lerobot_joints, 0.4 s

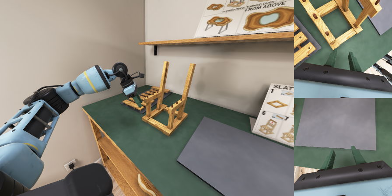R joints 104 57 -50 139 -108 96 57, 455 -214 150, 55 16 -82, 27 -96 -1, 52. L joints 126 76 -76 94 -76 83 -26, 537 430 160, 32 -33 -89, -72 -69 0, 36. Torso joints 343. Base. Head 43 26. Camera 202 63 434, 66 61 -44, 68 -73 0
{"right_j1.pos": 104.0, "right_j2.pos": 57.3, "right_j3.pos": -50.1, "right_j4.pos": 139.1, "right_j5.pos": -107.9, "right_j6.pos": 95.9, "right_j7.pos": 57.3, "right_grip.pos": 47, "left_j1.pos": 125.5, "left_j2.pos": 75.6, "left_j3.pos": -75.8, "left_j4.pos": 94.3, "left_j5.pos": -75.6, "left_j6.pos": 83.5, "left_j7.pos": -25.6, "left_grip.pos": 32, "t1.pos": 342.7, "forward.pos": 0.0, "left.pos": 0.0, "turn_left.pos": 0.0, "pan.pos": 43.1, "tilt.pos": 26.1}

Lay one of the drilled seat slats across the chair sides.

{"right_j1.pos": 104.1, "right_j2.pos": 57.3, "right_j3.pos": -50.0, "right_j4.pos": 139.1, "right_j5.pos": -107.9, "right_j6.pos": 95.9, "right_j7.pos": 57.3, "right_grip.pos": 47, "left_j1.pos": 122.4, "left_j2.pos": 74.6, "left_j3.pos": -80.4, "left_j4.pos": 82.9, "left_j5.pos": -68.8, "left_j6.pos": 83.7, "left_j7.pos": -53.1, "left_grip.pos": 32, "t1.pos": 342.4, "forward.pos": 0.2, "left.pos": -0.2, "turn_left.pos": 0.0, "pan.pos": 42.9, "tilt.pos": 26.1}
